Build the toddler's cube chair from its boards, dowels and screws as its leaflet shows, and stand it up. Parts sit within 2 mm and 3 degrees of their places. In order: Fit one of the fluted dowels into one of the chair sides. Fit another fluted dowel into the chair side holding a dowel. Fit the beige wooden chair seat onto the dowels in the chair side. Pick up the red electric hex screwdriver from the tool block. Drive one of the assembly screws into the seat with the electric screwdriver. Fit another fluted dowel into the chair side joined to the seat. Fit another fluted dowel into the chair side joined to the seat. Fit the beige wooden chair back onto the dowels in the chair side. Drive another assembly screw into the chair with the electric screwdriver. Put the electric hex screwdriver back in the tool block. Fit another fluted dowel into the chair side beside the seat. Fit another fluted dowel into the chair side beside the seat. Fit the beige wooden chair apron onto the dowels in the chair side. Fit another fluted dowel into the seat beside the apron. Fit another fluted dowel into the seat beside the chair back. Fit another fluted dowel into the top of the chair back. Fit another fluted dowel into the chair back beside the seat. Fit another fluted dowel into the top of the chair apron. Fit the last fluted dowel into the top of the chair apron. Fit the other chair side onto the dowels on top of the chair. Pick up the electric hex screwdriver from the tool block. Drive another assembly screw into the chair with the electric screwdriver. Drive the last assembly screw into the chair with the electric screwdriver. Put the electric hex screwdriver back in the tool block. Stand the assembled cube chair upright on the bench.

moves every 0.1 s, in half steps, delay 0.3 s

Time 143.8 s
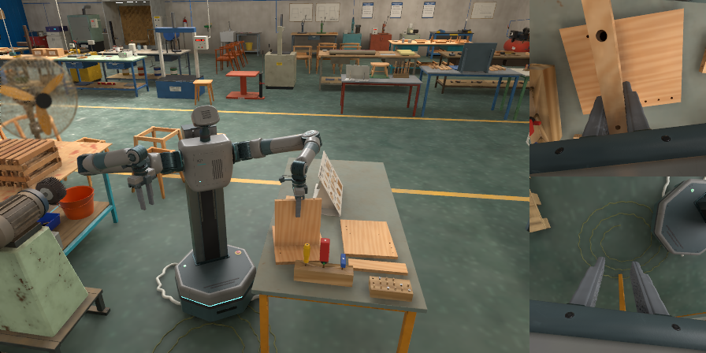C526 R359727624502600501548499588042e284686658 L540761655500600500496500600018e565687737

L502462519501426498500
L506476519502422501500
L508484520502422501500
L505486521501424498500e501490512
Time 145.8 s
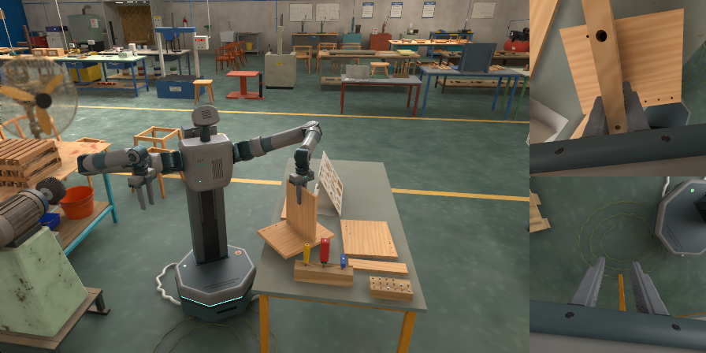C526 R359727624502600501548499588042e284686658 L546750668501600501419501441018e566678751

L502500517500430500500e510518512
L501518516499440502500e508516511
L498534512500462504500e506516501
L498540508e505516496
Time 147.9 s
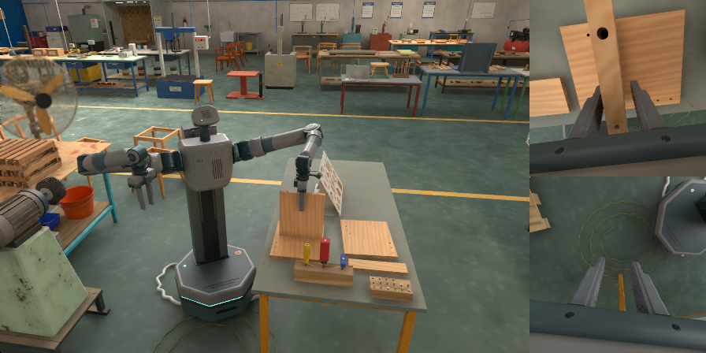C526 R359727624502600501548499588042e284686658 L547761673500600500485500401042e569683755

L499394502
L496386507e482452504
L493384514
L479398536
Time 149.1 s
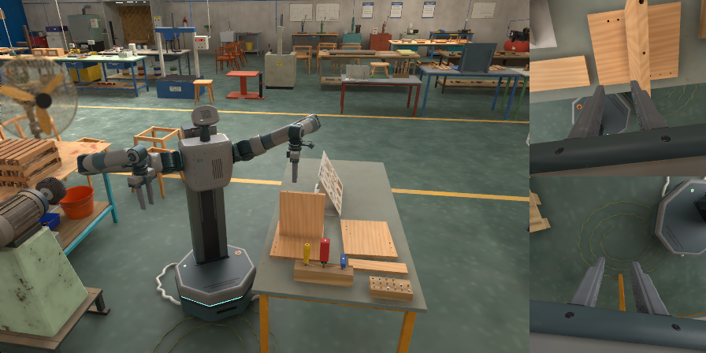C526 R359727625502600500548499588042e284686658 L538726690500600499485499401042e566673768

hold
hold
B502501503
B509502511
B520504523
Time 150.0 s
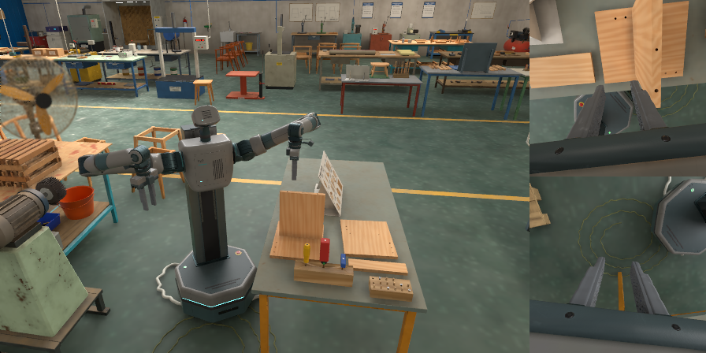C526 R365727620502600500545499589042e290686650 L540725694500600500489500401042e568672773

B556513565
B558514567
B558514567
B555513564
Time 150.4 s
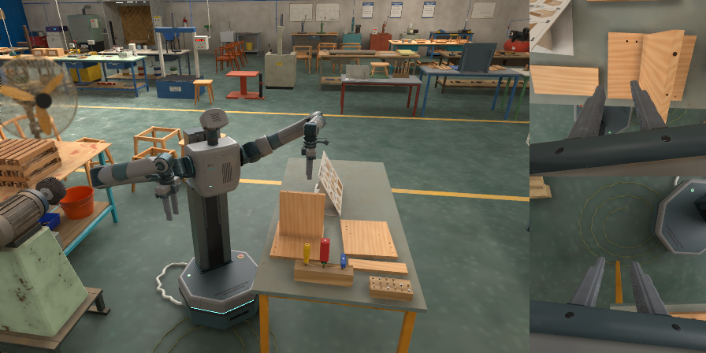C526 R400727599502600501531498595042e320686618 L561726698500600500504500400042e577672781

B551511559
B545510552
B537508543
B528506532
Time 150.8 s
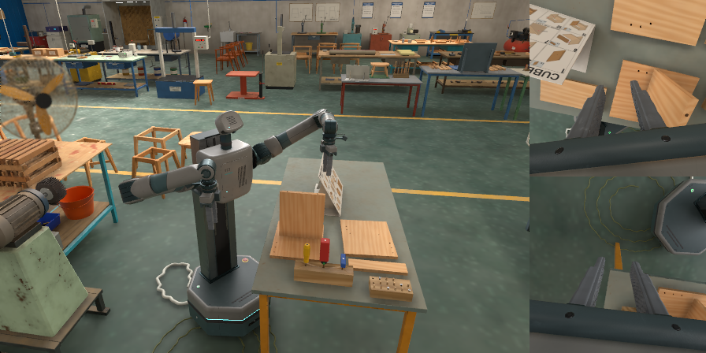C526 R448727581501600501512499599042e366686585 L587726710500600500523500403042e586673794

B518503521
B508501509
hold
hold
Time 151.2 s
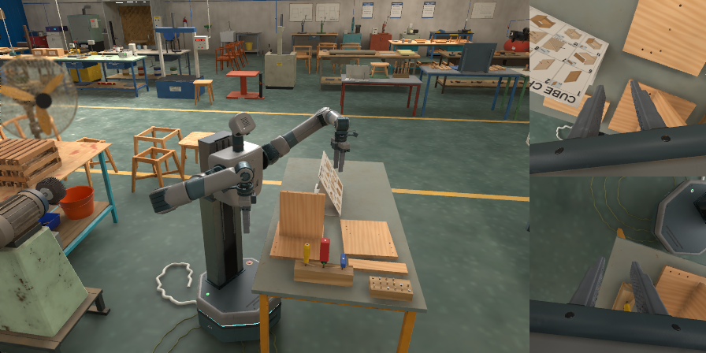C526 R482727575501600501499499600042e399686567 L603726720500600500535500406042e591673804

hold
hold
hold
hold
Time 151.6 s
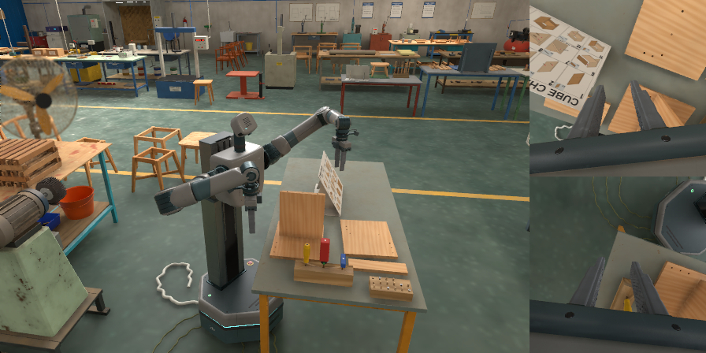C526 R485727574501600501497499600042e403686565 L604725722500600500537500407042e591673805

hold
hold
R505498503502504501538
R517498502503512504500
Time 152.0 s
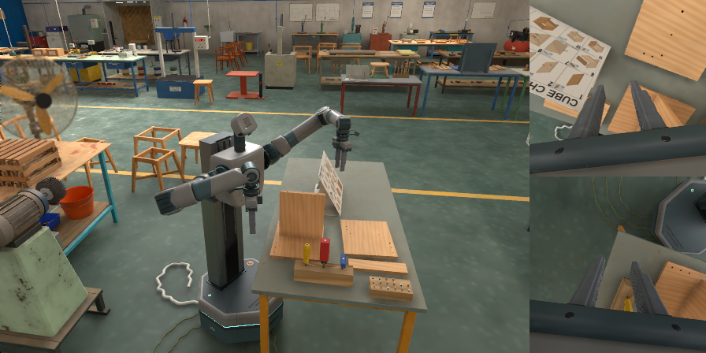C526 R485727574501600501497499600042e404686565 L604726722500600500537500407042e591672805

R537498506506524505500
R554496508509536509500
R577498513512548511500
R591500516515560515500
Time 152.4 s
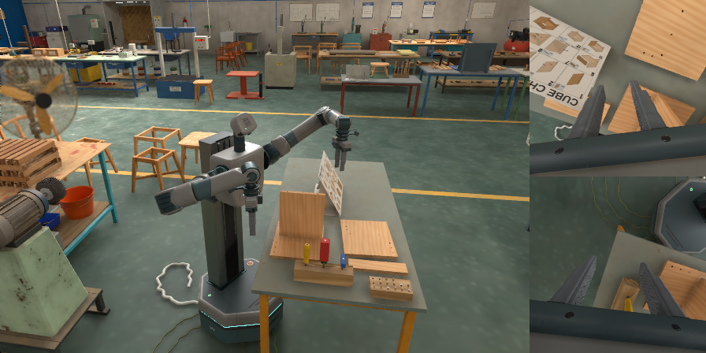C526 R486727574501600502500498600080e405685565 L604726722500600500537500407042e591672805

R604506518517566515500e614466503
R610514519519570516500
R612522518517572515500
R612530518517572515500
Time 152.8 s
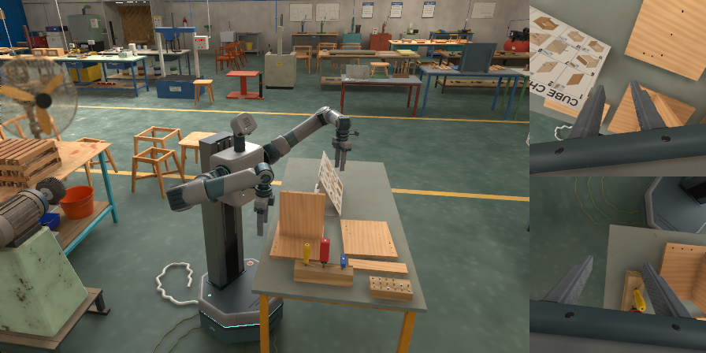C526 R498727576496599510526492596080e418680564 L604726722500600500537500407042e591672805

R612534518517572515500
R613538516517572515500
R615538517517572515500
R617540518518572514500
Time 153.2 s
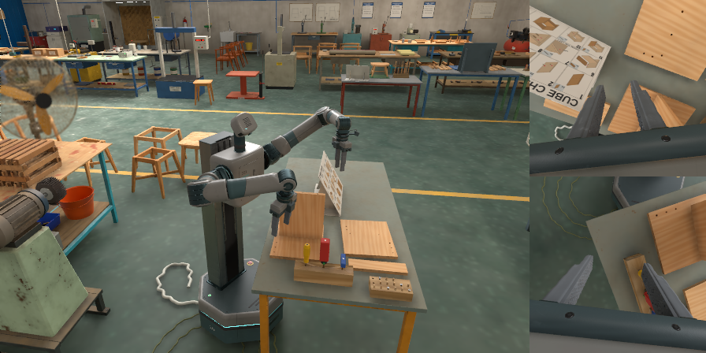C526 R517730579492597523564487576080e438677565 L604726722500600500537500407042e591672805

R615546517518570514500e596526518
R613554516518570514500e592532518
R610562514518568514500e587540518
R604566513516564513500
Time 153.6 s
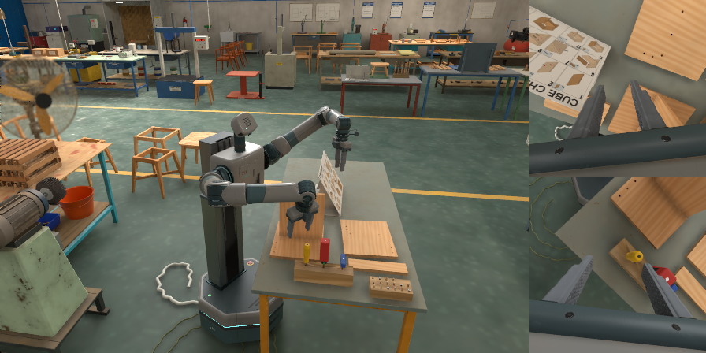C526 R537737581495593536591489541080e456679567 L604726722500600500537500407042e591672805

R587568516512552511500
R567564519510540507500
R539552520505524503500
R518538518
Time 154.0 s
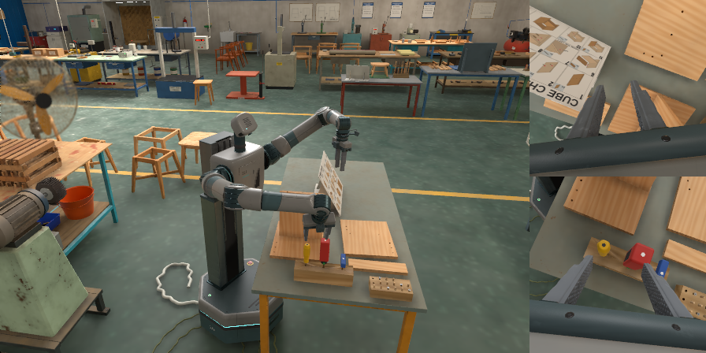C526 R557747584503589546600496501080e471685570 L604726722500600500537500407042e591673805

R502520513
hold
hold
R497500501500500500500
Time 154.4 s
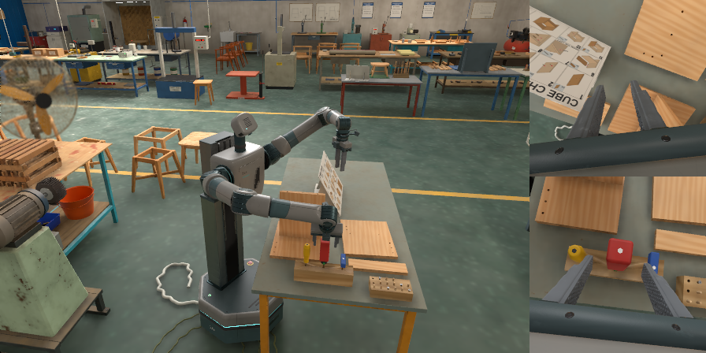C526 R566757587508587549599500483080e477691571 L604726722500600500537500407042e591673805

hold
hold
R499508506
R500520513
R501538523
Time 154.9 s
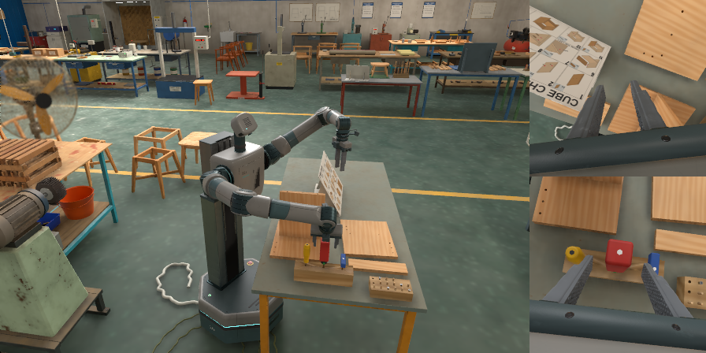C526 R566758588509587549598500482080e476691571 L604726722500600500537500407042e591673805

R502552530500498500500
R502562535
R502562535
R502552530
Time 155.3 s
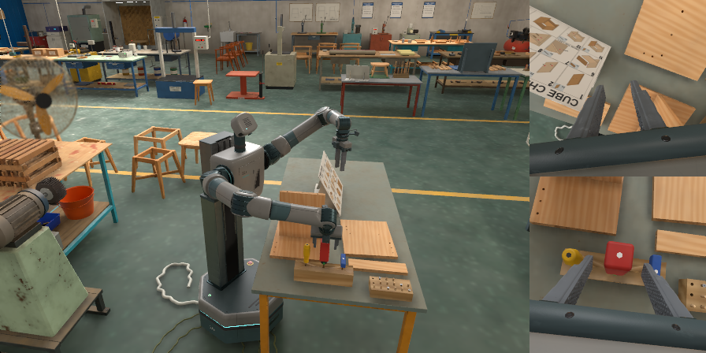C526 R567762590509587549598500483080e477693571 L604726722500600500537500407042e591673805

R501538523
R499522515
hold
hold
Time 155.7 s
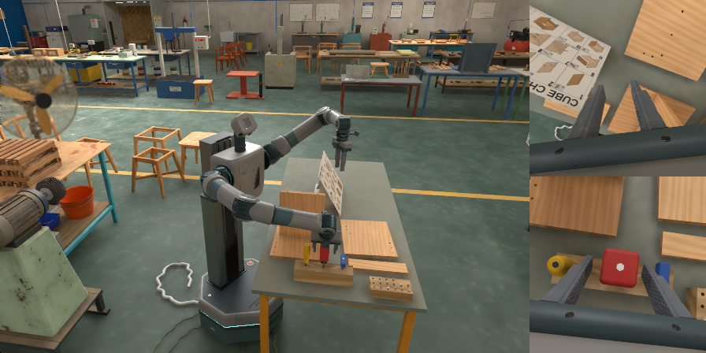C526 R567773596508587549599500483080e478697571 L604726722500600500537500407042e591673805

hold
R498498499500500500460
R498498499500500500460
R497498501500500500460
R497498501500500500460
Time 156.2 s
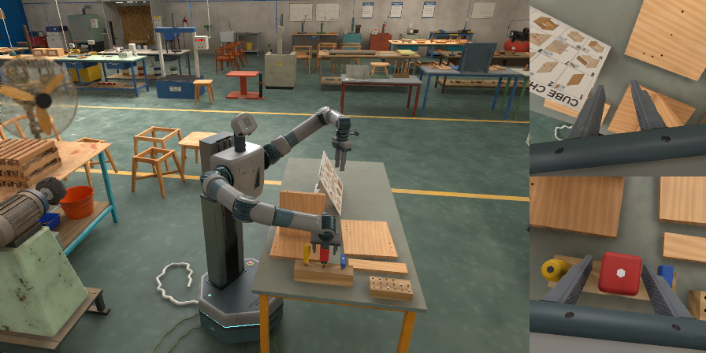C526 R568775597508587549599500483080e478698571 L604726722500600500537500407042e591673805

R496496500500500500490
R496488500500500500490
R496474500500500500490
R497450501
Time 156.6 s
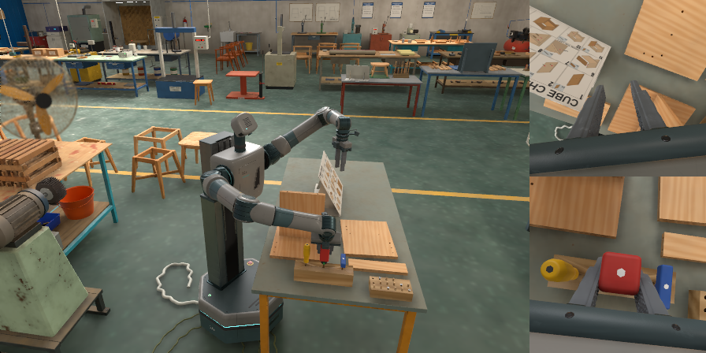C526 R568775597508587549599500483042e479698571 L604726722500600500537500407042e591673805

R497428501
R497412501
R498406499e504454513
R498406499502500501500e505454516
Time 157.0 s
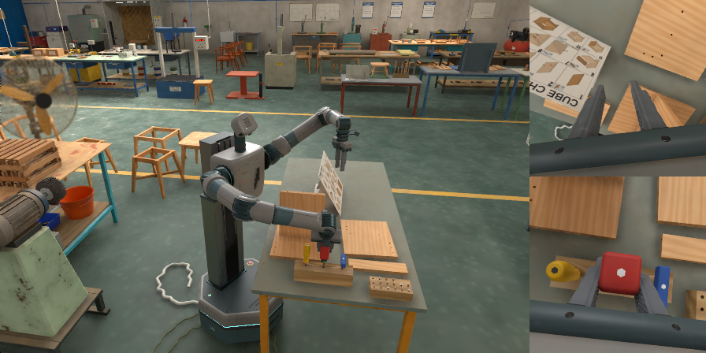C526 R568771597508587549599500483042e478697571 L604726722500600500537500407042e591673805

R498412499
R497430501
R497448501
R496470500
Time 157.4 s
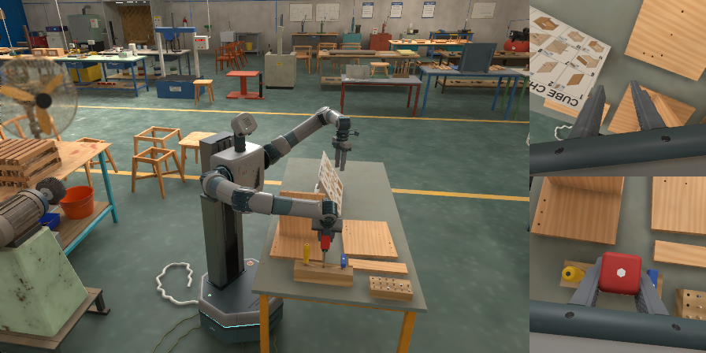C526 R568755597508587549599500483042e477689572 L604726722500600500537500407042e591672805

hold
hold
R497496501
hold
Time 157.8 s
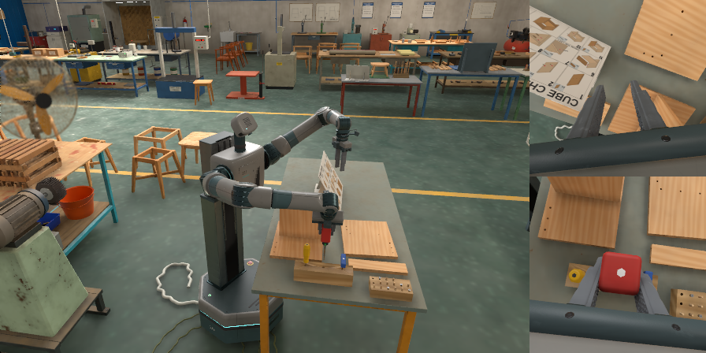C526 R568748597508587549599501483042e477684574 L604726722500600500537500407042e591673805

hold
R497484501499500497500
R497466501
R496434500
R495408502
R495384502
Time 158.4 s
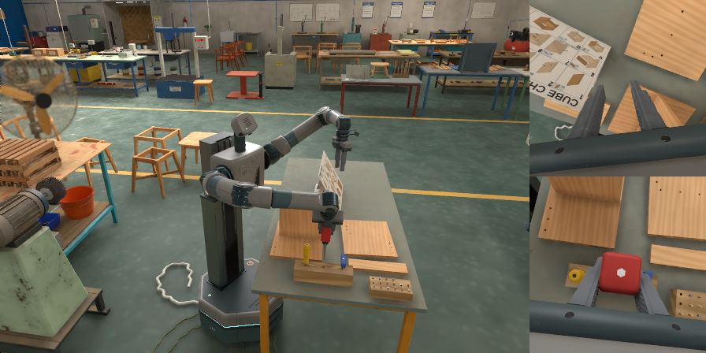C526 R568747597508587549599500483042e477684574 L604726722500600500537500407042e591673805

R496372503
R496370503
R495380502
R496406500
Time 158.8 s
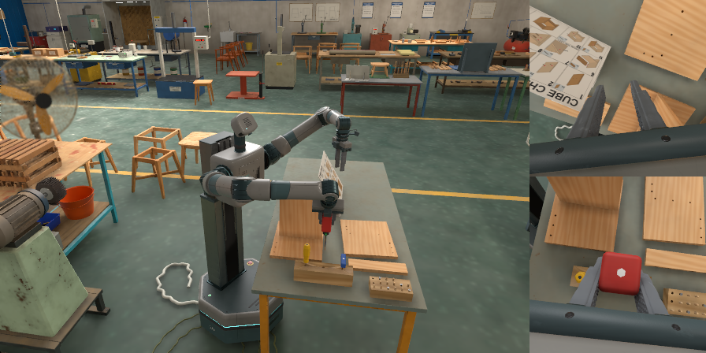C526 R567731597509587549599500483042e477678576 L604726722500600500537500407042e591673805

R496436500
R497464501
hold
hold
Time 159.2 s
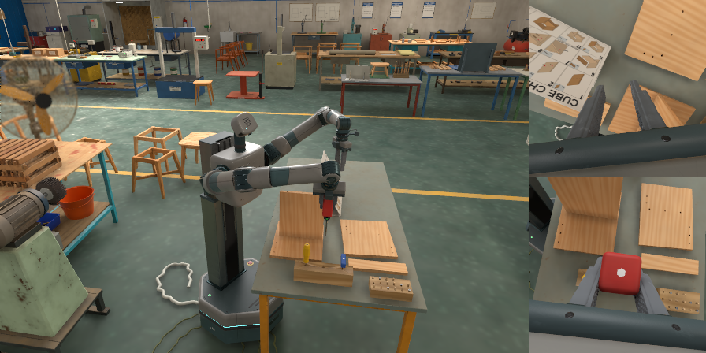C526 R567712597509587549599500483042e479670581 L604726722500600500537500407042e591673805

hold
hold
hold
R494496499
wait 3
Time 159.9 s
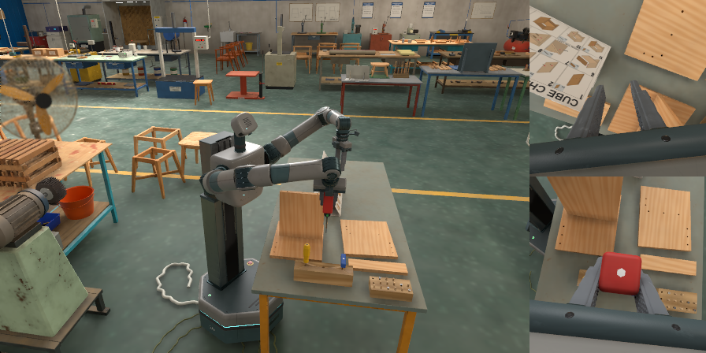C526 R568710597509587549599500483042e480669582 L604726722500600500537500407042e591673805

B500500501
B501495508
B504487520
B507478535
B510471548
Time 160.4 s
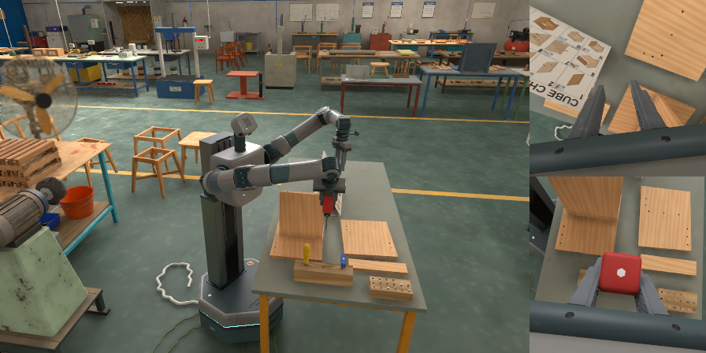C526 R568710597508587549599500483042e480669582 L604726722500600500537500407042e591673805

B512464559
B514459568
B515457573
B516456575
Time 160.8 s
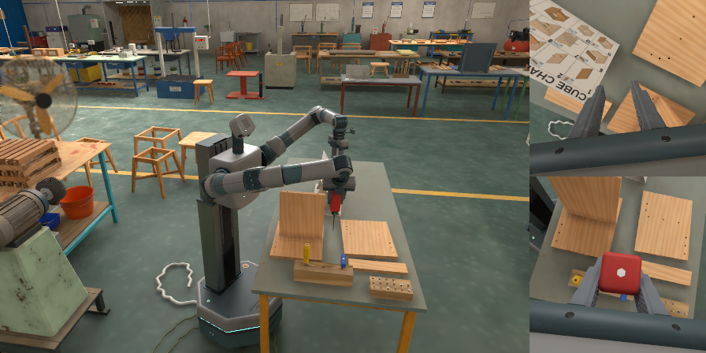C526 R577710601503587550600500495042e490669577 L600726729500600500547500412042e580672809

B515456573
B514459569
B512464561
R496496500 B510470550
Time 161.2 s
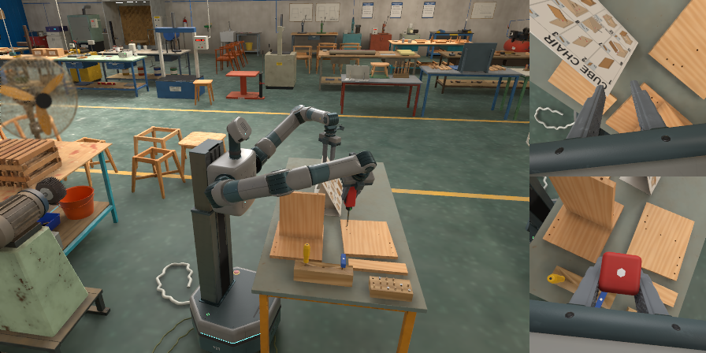C526 R595710612492587549599500516042e514669570 L589726742500600500565500424042e553673815

B507478537
B504487523
hold
hold
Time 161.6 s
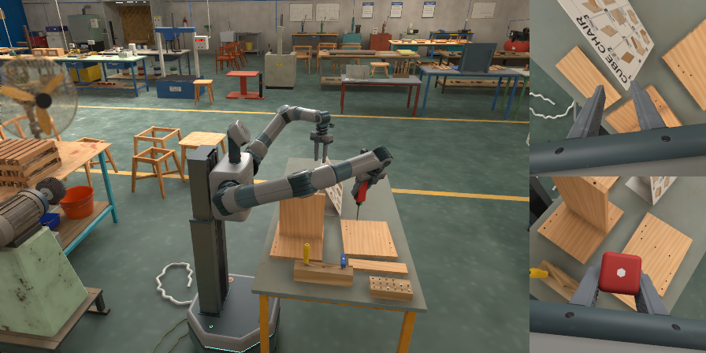C526 R607710622484587547595500533042e535669567 L579726749500600500577500436042e530673816

hold
hold
hold
R501504489500504500500
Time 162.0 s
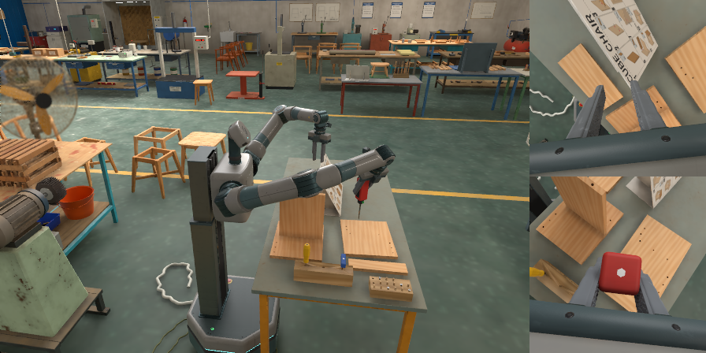C526 R608710624483587547594500535042e540669567 L578726751500600500579500438042e524673816

R506514480500508500500
R516532465500518500500
R525550448500526500500
R536568431500536500500
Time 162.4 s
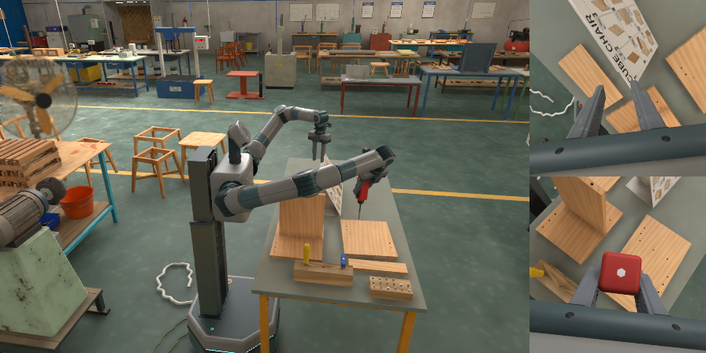C526 R609710624483587547594500534042e540669567 L578726751500600500578500438042e525673816

R543578417501542498500
R546584411501544498500
R546586411500546500500
R546588411500546500500
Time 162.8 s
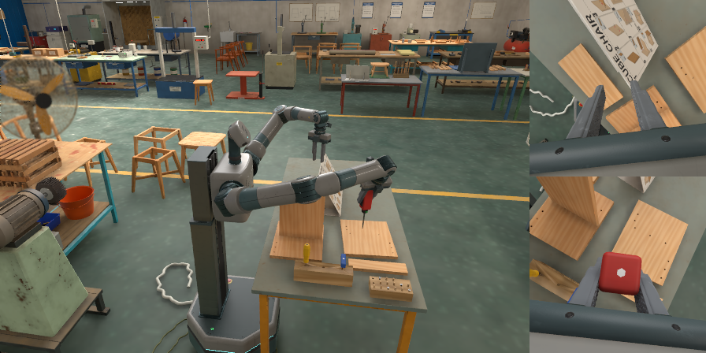C526 R614720615491587549598500518042e538673561 L578726751500600500578500438042e525673816

R546588411500546500500
R547588409500546500500
R544586410500544500500
R539582421500538500500
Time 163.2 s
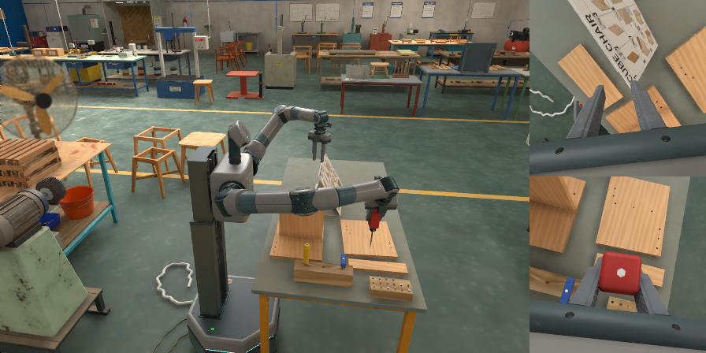C526 R622735600504586550600500492042e535680552 L578726751500600500578500438042e525673816

R530576437500532500500
R518560460
R507544481498510499500
R500522496
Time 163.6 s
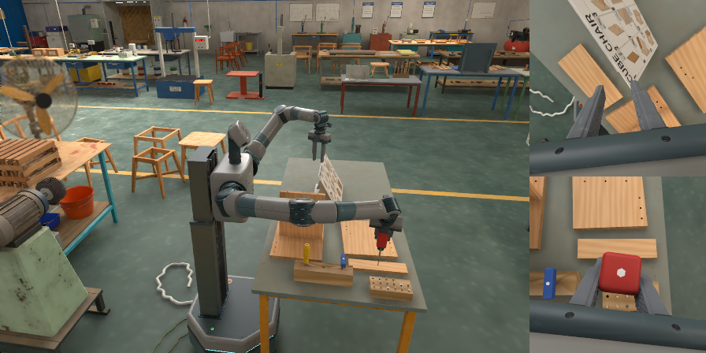C526 R630750586516586548595501467042e534688546 L578726751500600500578500438042e525673816

R497508501
hold
hold
hold
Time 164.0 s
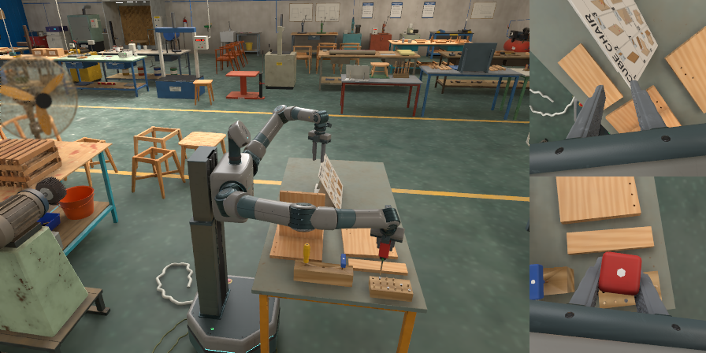C526 R632758582519586547592501461042e534693544 L578726751500600500578500438042e525673816

hold
R499496502
hold
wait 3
R496500500
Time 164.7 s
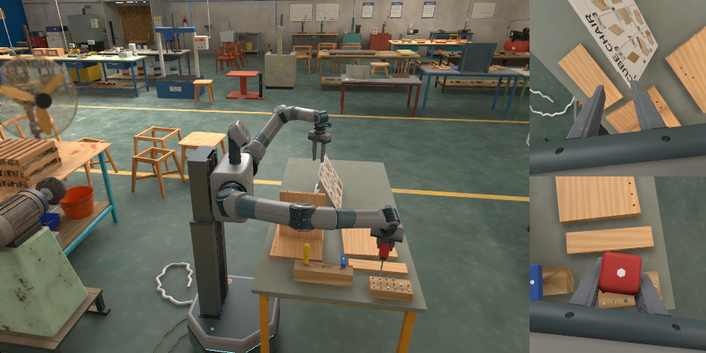C526 R632758582519587546592501461042e534693545 L578726751500600500578500438042e525673816

R496504500
R496510500e506506505
R497514501e508508506
R497514501e508508506
R497512501e506508505
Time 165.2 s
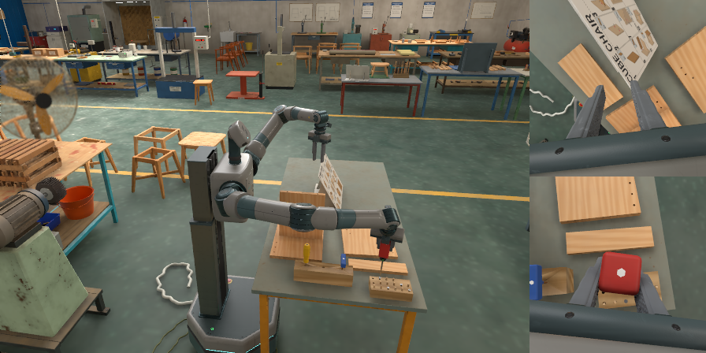C526 R632759582519587546592500461042e534693544 L578726751500600500578500438042e525673816

R497512501
R497512501
R496512500
R496514500
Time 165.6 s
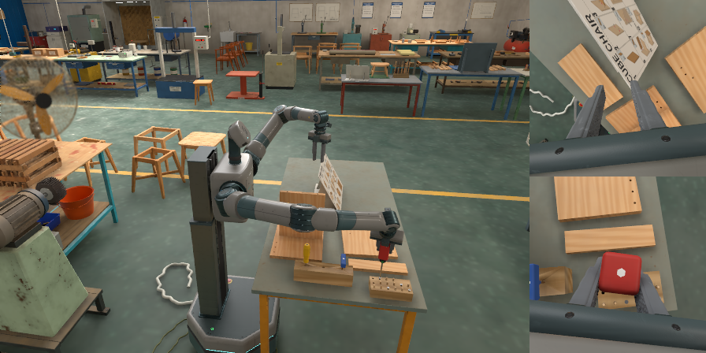C526 R632762582519587546592500461042e534694545 L578726751500600500578500438042e525672816

R496512500
hold
hold
hold
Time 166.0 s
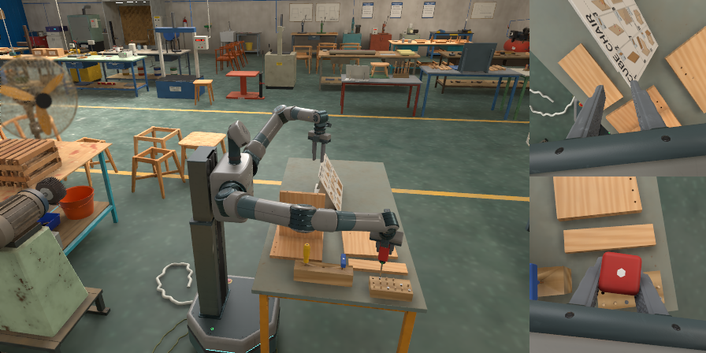C526 R632763582519587546592500461042e534694544 L577726751500600500578500438042e525673816

R497510501
hold
hold
hold
